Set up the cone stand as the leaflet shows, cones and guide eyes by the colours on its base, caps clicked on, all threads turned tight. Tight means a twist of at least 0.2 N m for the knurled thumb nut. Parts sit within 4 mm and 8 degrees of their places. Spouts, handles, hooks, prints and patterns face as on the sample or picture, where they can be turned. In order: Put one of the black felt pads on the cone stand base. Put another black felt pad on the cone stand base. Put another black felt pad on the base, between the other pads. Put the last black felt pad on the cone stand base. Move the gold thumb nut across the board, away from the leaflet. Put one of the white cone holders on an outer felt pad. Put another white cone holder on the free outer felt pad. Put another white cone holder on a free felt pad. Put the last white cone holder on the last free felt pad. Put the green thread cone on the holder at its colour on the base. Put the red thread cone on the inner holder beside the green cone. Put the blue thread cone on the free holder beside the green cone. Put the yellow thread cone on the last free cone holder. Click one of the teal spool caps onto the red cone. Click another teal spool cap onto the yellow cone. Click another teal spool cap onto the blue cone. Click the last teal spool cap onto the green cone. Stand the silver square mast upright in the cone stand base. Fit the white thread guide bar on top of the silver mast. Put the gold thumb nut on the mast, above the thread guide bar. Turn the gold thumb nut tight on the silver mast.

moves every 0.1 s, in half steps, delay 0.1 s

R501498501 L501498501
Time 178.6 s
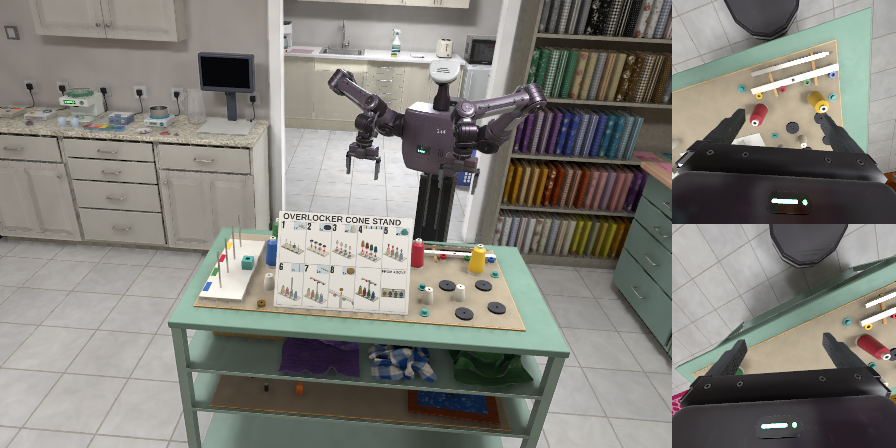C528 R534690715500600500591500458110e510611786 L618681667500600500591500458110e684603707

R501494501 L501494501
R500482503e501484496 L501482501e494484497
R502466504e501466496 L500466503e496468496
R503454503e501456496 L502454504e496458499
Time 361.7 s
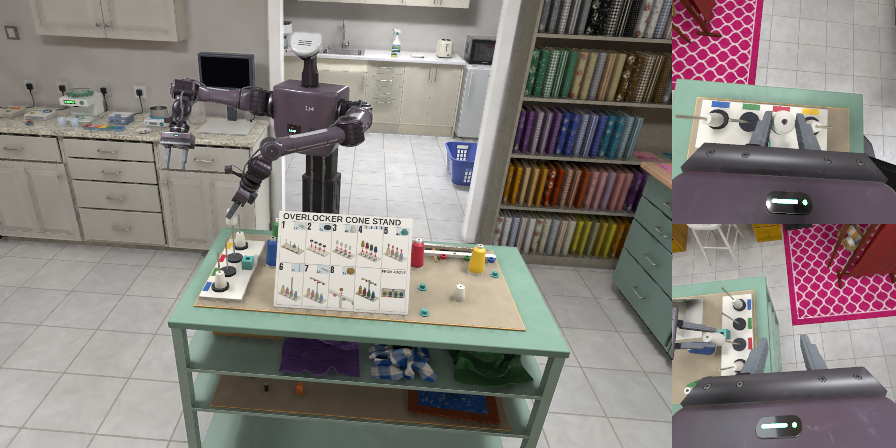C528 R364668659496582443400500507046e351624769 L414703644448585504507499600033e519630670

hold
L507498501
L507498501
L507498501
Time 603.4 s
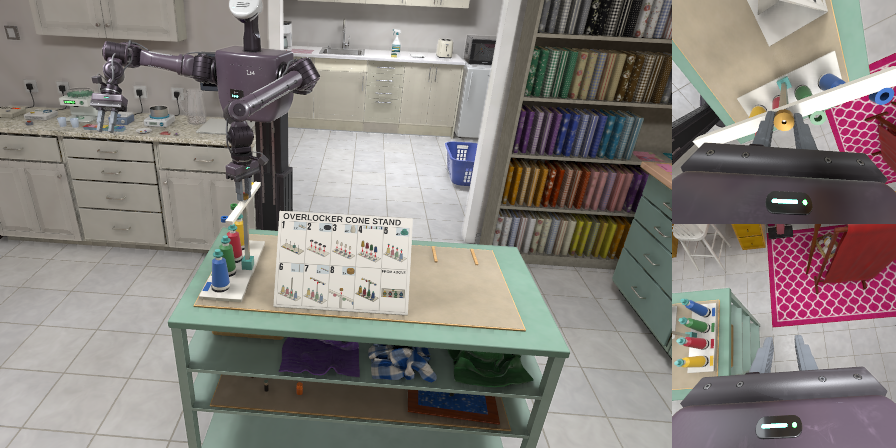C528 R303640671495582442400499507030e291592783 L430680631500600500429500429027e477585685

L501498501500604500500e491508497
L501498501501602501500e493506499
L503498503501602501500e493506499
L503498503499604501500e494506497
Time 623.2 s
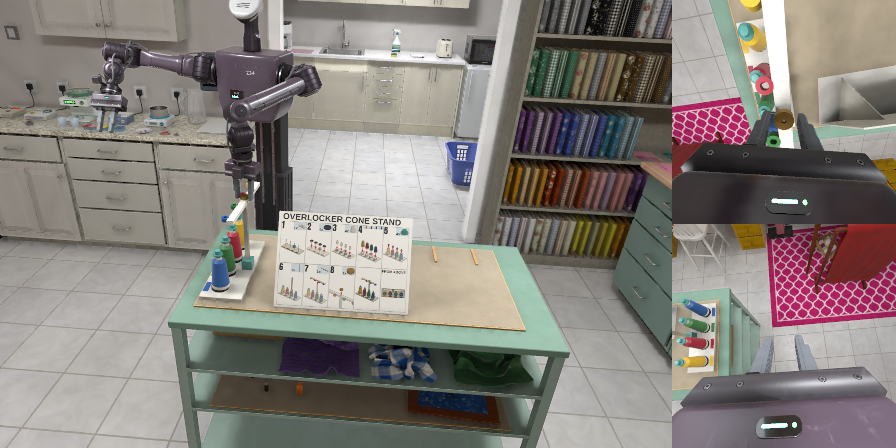C528 R303640671495582442400499507030e291592783 L430680631500600500599500489038e480591684

L504500504500434500500e494510497
L503500503500464500500
hold
hold
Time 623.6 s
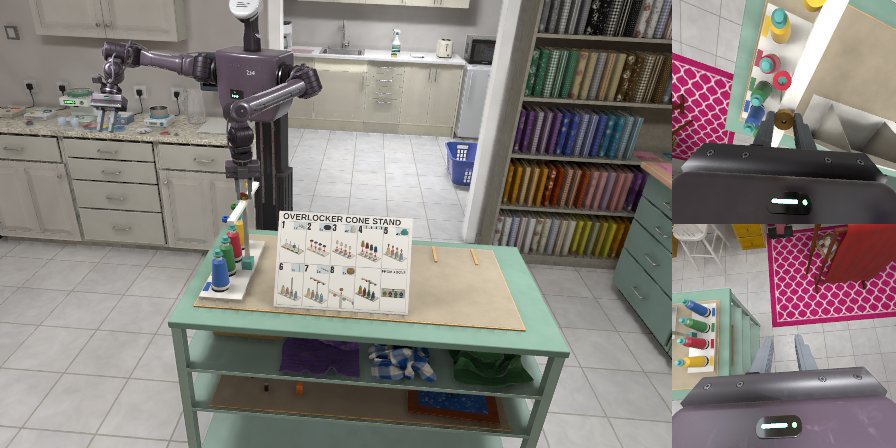C528 R303640671495582442400499507030e291592783 L430680631500600500598500520026e480592683

L503498503500500500500
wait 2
L503498503500528500500
L502498504500558500500
L502498504500580500500
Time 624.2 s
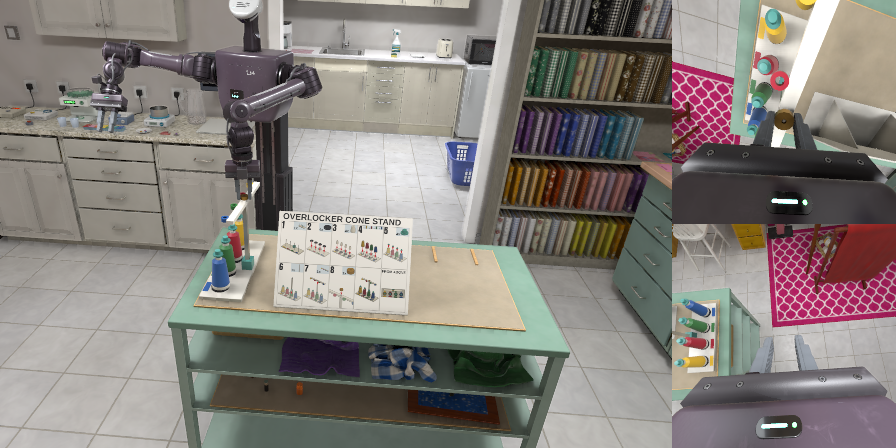C528 R303640671495582443400499507030e291592783 L430680631500600500600500499026e480591683

L502498504500594500500
L503498503500600500500e482480502
L503498503500600500500
L503498503500600500500
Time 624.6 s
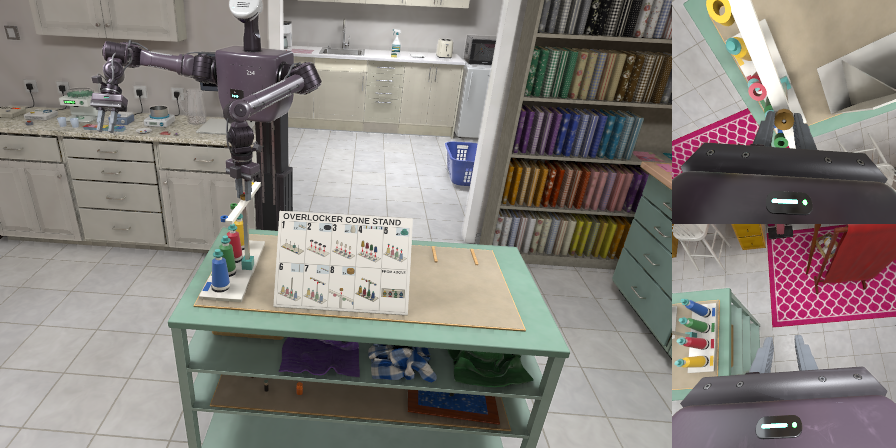C528 R303640671495582442400499507030e291592783 L430680631500600500566500425026e479587684

L503498503500600500500
L503498503500602500500e486496500
L503498503500602500500e490504499
L503498503500600500500e491508497
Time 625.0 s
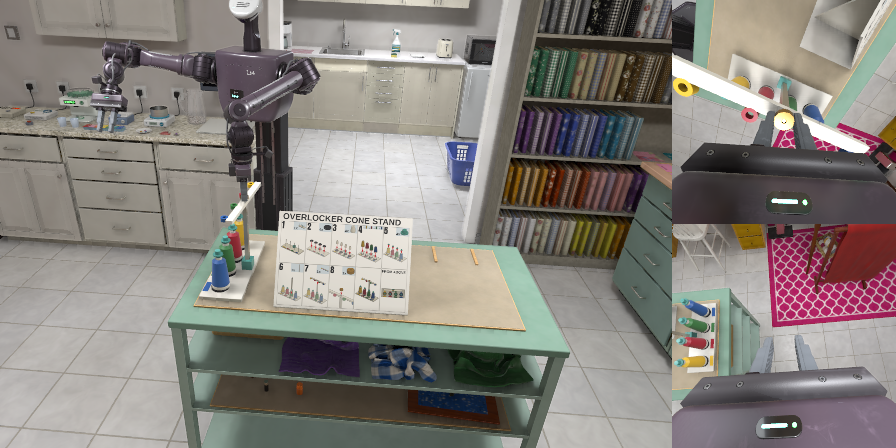C528 R303640671495582442400499507030e291592783 L430680631500600500494500400026e478585685

L503498503500600500500
L503498503500600500500e490502499
L503498503500602500500
L503498503500602500500e489504497
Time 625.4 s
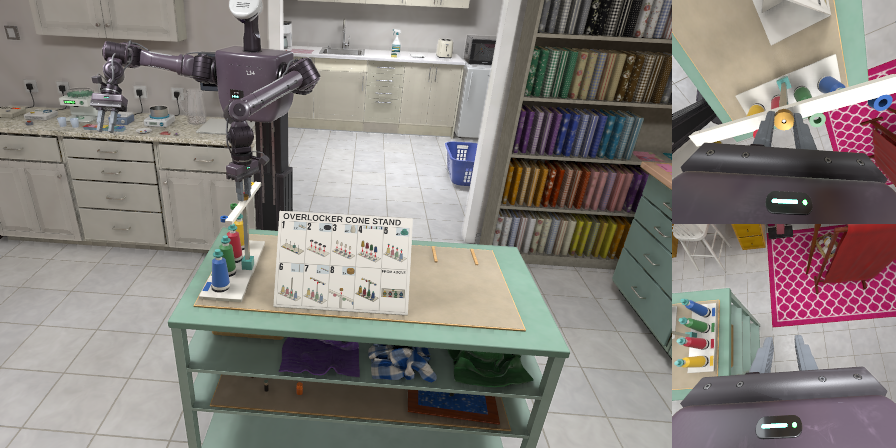C528 R303639671495582442400499507030e291592783 L430680631500600500433500426026e477585685

L501498501500600500500e491508497
L501498501500602500500
L501498501500598500500e493506499
L503498503500460500500e494510497
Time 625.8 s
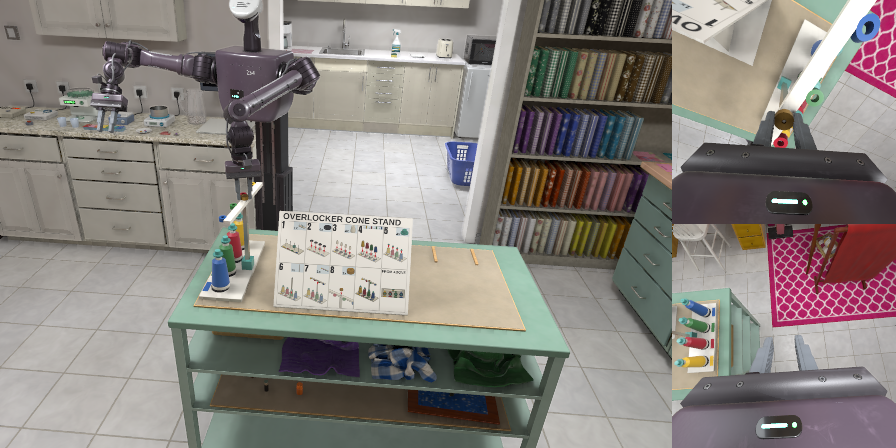C528 R303640671495582442400499507030e291592783 L430680631501600500401501486026e477585685

hold
hold
hold
hold
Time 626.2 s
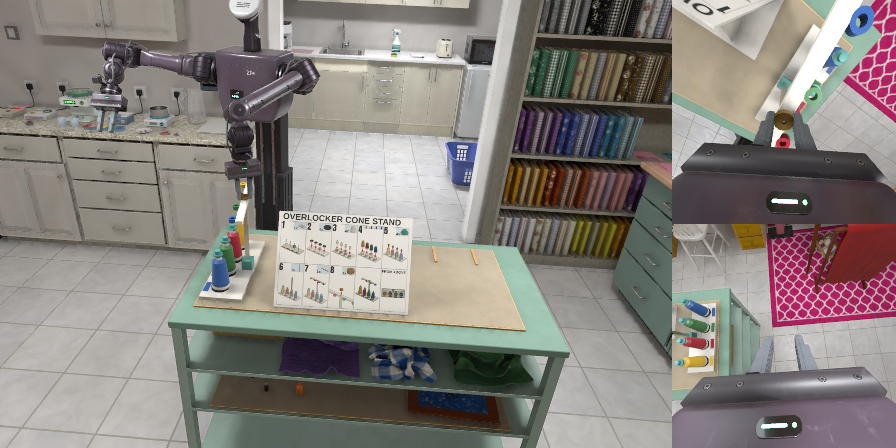C528 R303640671495582442400499507030e291592783 L430680631500600500409500458026e477585685

L501498501500510500500
L501498501500524500500
L501498501500530500500
L503498503500528500500e494508497
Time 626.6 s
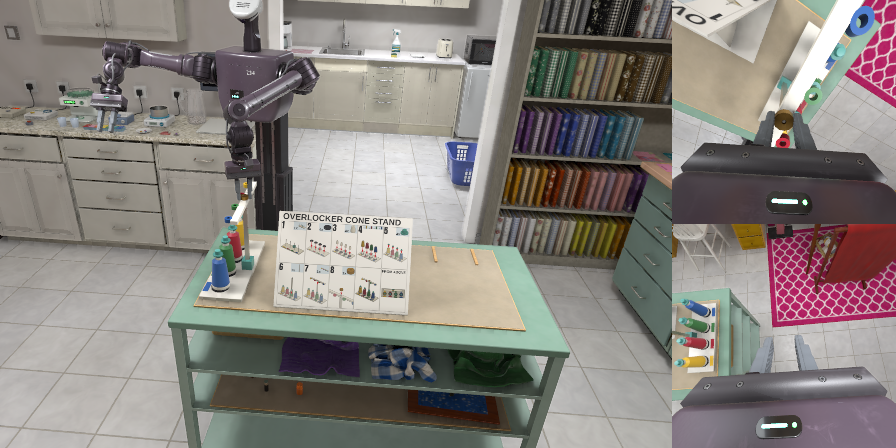C528 R303640671495582442400499507030e291592783 L430680631501600501404501472026e477584685

L503498503499518501500
hold
hold
hold
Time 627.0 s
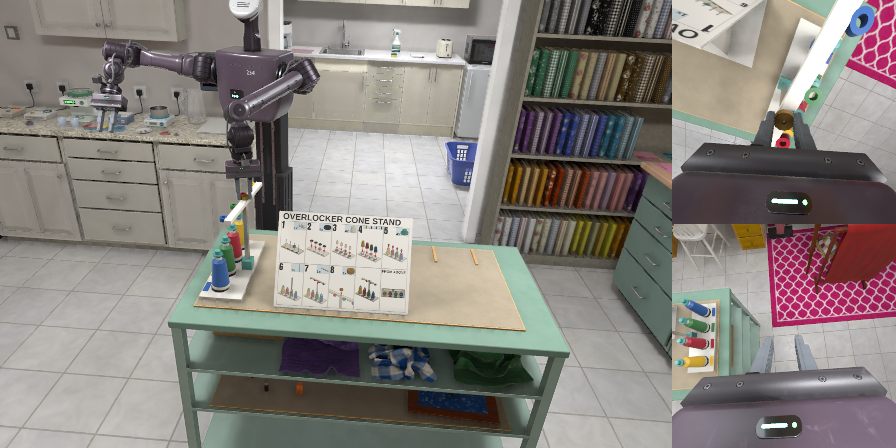C528 R303639671495582442400499507030e291592783 L430680631500600500402500479026e477585685

L501498501500486500500
L501498501500472500534
L503500503499480501500
hold
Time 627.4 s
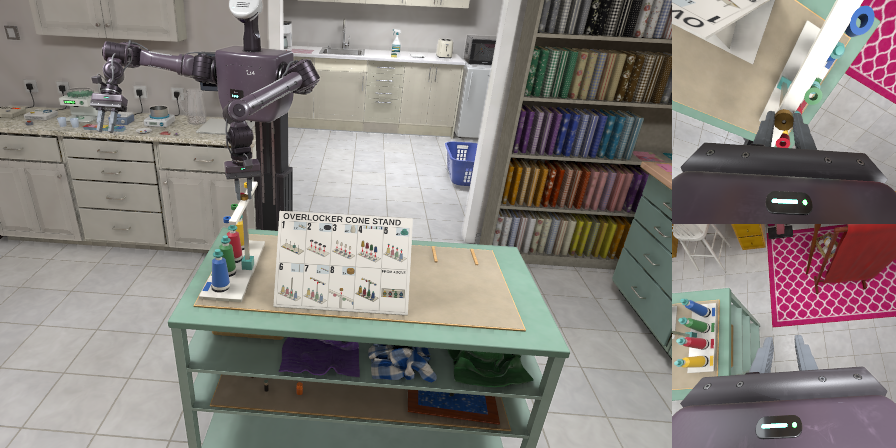C528 R303640671495582443400499507030e291592783 L430680631500600501406501466026e478586684

hold
L503498503500500500500
hold
hold
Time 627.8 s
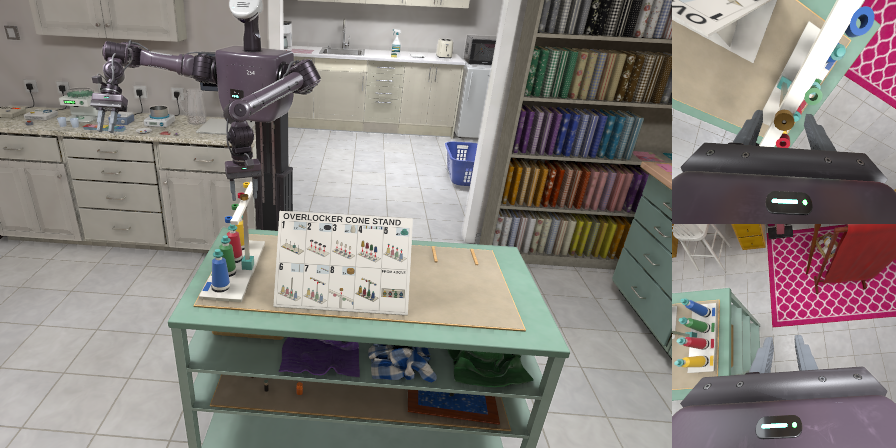C528 R303640671495582442400499507030e291592783 L430680631500600500406500466060e478586684

hold
L503496503
L503484503
L503470508
L511456529
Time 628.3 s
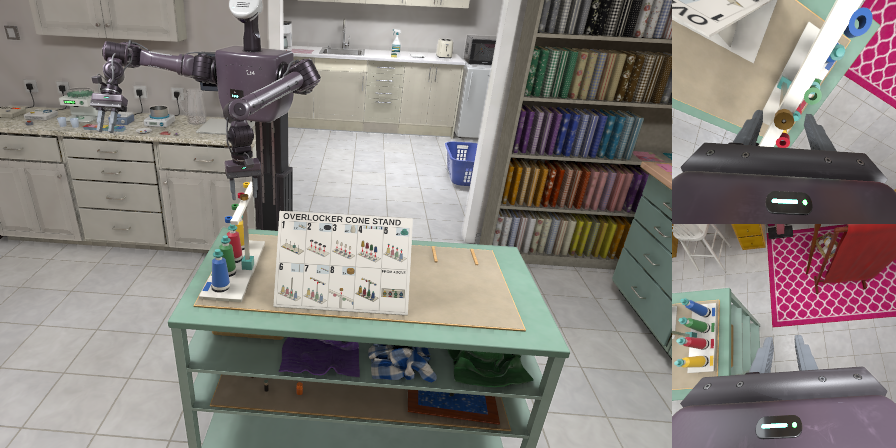C528 R303640671495582442400499507030e291592783 L430678631500600500406500466060e479585685

L520448555
L529458577
L533474593
L535480594
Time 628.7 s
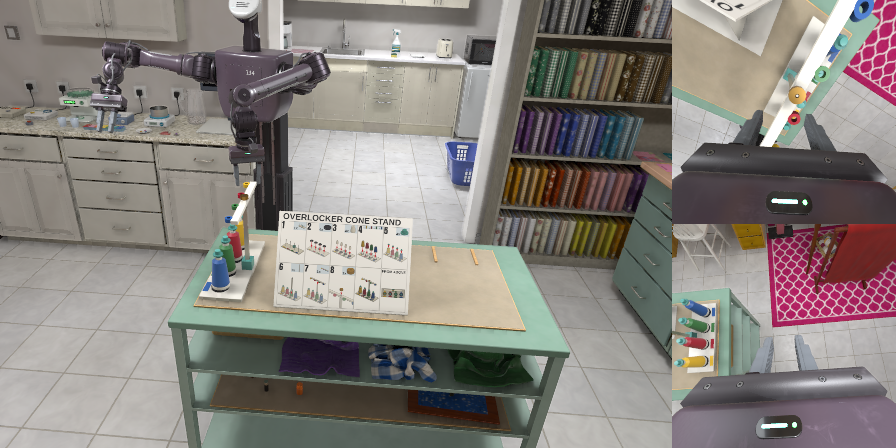C528 R303639671495582442400499507030e291592783 L435668647500600500406500466060e493580690

L532482588e556492525
L523488566e535484522
L515494542e516482515
L508496521e502488507
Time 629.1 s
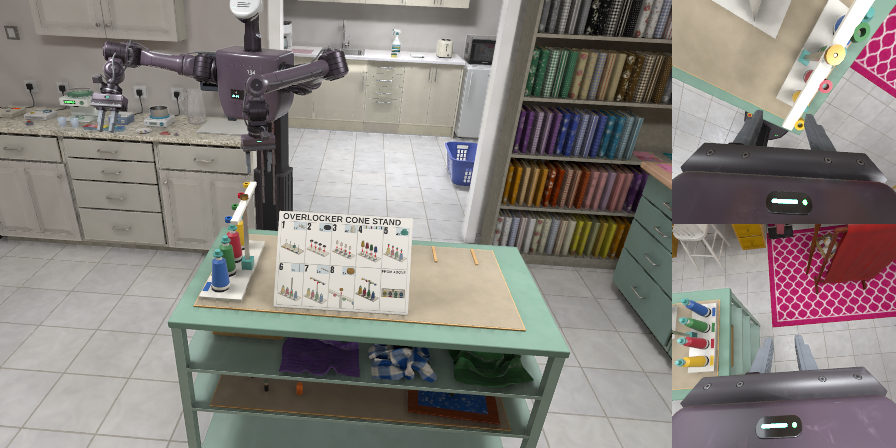C528 R303639671495582442400499507030e291592783 L440666661500600500406500466060e503577695

hold
hold
hold
hold
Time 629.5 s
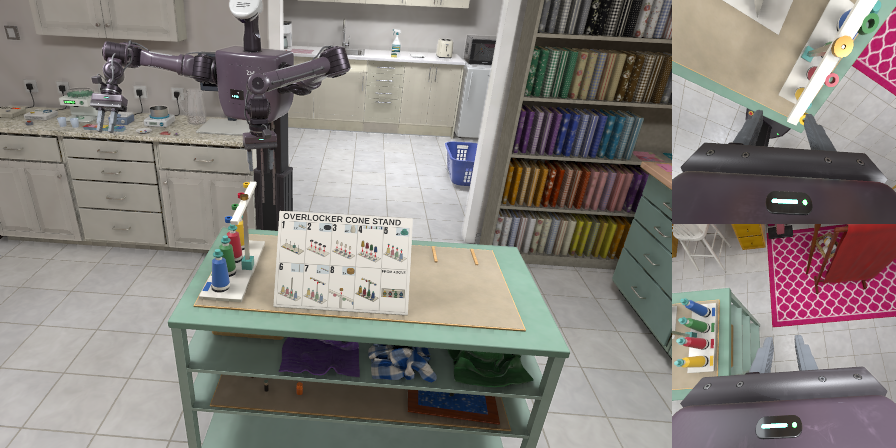C528 R303640671495582443400499507030e291592783 L440666662500600500406500466060e504576696

hold
hold
hold
hold
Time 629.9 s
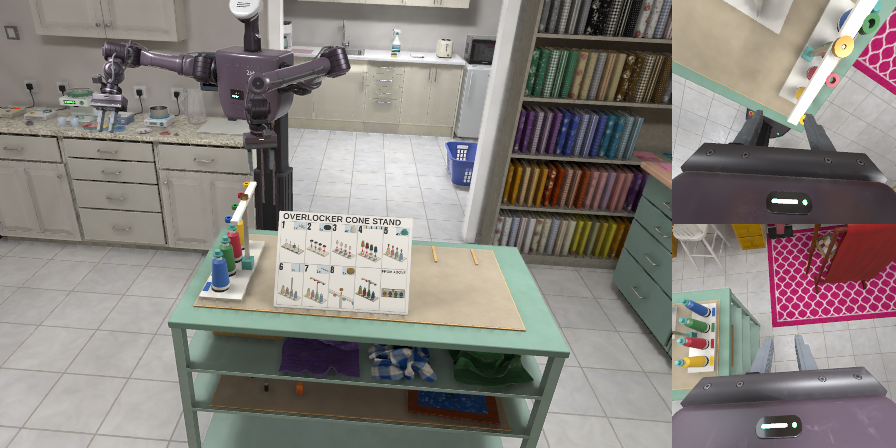C528 R303639671495582442400499507030e291592783 L441665662500600500406500466060e504576696

hold
hold
hold
hold
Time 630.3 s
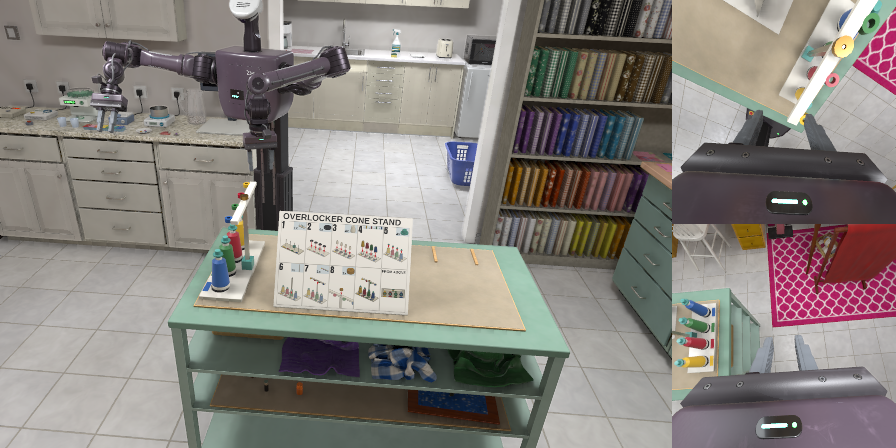C528 R303640671495582442400499507030e291592783 L440666662500600500406500466060e504576696

done
